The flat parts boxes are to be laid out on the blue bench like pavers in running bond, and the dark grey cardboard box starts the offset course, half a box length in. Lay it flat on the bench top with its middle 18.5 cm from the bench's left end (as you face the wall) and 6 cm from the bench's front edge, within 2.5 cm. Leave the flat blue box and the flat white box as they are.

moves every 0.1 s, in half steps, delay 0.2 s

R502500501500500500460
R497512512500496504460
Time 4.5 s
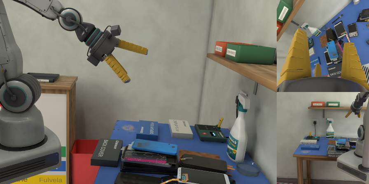C514 R498531459581558510481541411101e387472446

R489530528501492509460
R482548544499486513500
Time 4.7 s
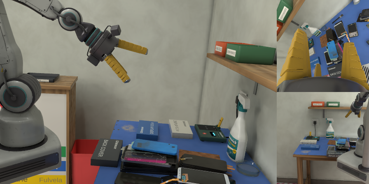C514 R497531459581558510482541411101e387472446

R479560556499482517460
R481564563499480519460
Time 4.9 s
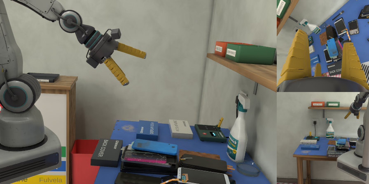C514 R496535463578561513483540410096e388472445

R484564565499480519460
R487564564497480518460
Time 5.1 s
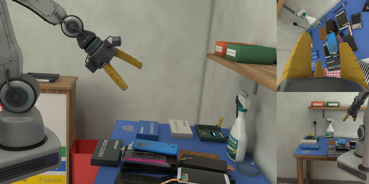C514 R493542468573566518487539409081e391471444

R489566565497482518460
R491570563497484518460
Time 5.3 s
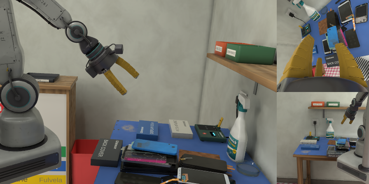C514 R492549475567571522491537407064e397470444

R493576560495484517463
R492584555495486517500
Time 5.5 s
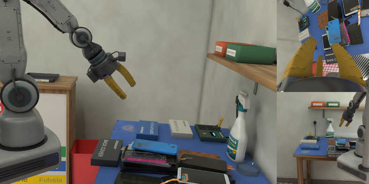C514 R491556481560576525494535406047e404469446

R490590550495488517500
R486596544493490517500
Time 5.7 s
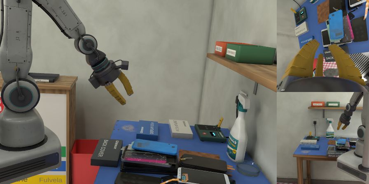C514 R490565487554580526498533405029e413468450

R485600537493492517500
R482602527493494517500
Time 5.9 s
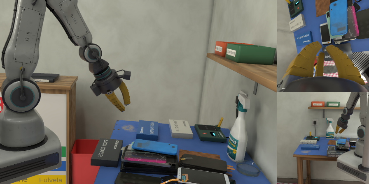C514 R489575492548584526499530405016e423470455

R480602518491496516500
R477598508491496516500
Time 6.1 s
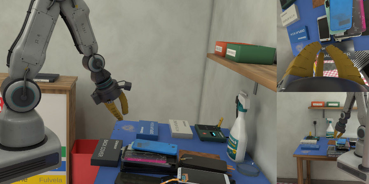C514 R487586495541588525500528404015e434473462

R480590502492498514500
R485574500493500512500
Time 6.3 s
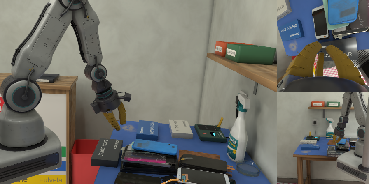C514 R485597497535591523500524403015e443478469

R492556499496502509500
R496534498498502506500
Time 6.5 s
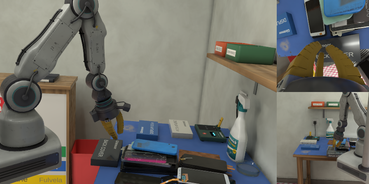C514 R483607497531593520499521402015e451483475

R498514499
hold
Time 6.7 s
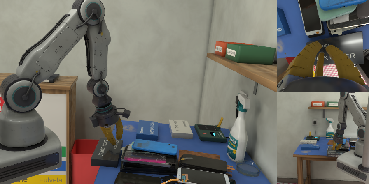C514 R482612496528594519498520402015e456488479

hold
R502514496
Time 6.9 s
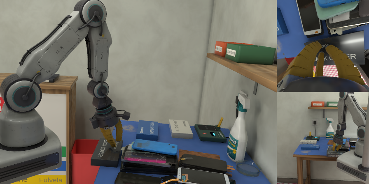C514 R482613497527594518498520402015e458490480

R500528494
R500526496
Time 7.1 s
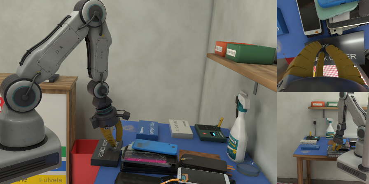C514 R482613497528594518498520402015e458490480

R501518498
R500518500
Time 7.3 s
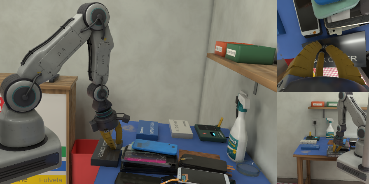C514 R482616496528594518498520402015e460492481

hold
hold
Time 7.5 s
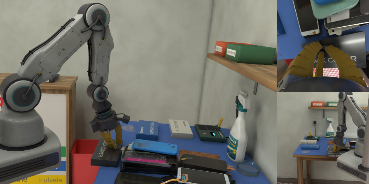C514 R482616496528594518497520402014e461493481

R499510508502500501500
R499504519505500498500
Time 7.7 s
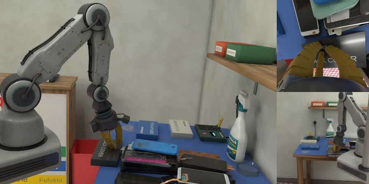C514 R482616496528594518497520402014e461493481

R500504532509502495500
R500504541512502492500
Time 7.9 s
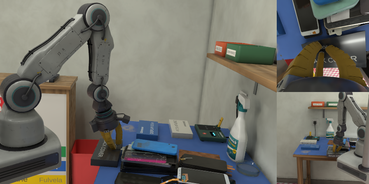C514 R482616496528594518497520402015e461493481

R500504543512502492500
R500504543513502495500
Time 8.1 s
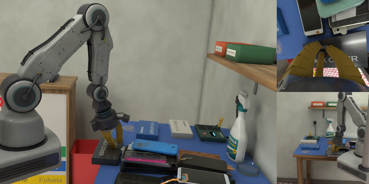C514 R483616499530593521497523403016e460493483

R499506545510502496500
R497506544509502499500
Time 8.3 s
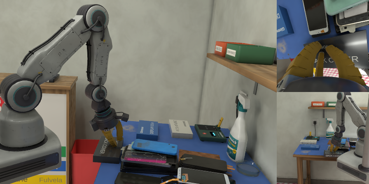C514 R483615503533591525497527404015e459493485

R497508544506502500500
R500508543506500502500
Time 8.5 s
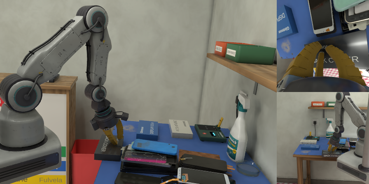C514 R483615508534590528497531405015e459494487

R500508543506500502500
R500508543506502502500
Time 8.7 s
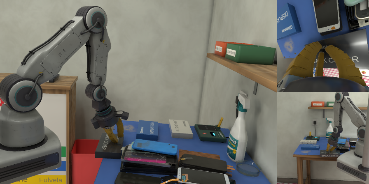C514 R484615512534589530496533406014e458495489

R498508542505502504500
R498508542505502504500
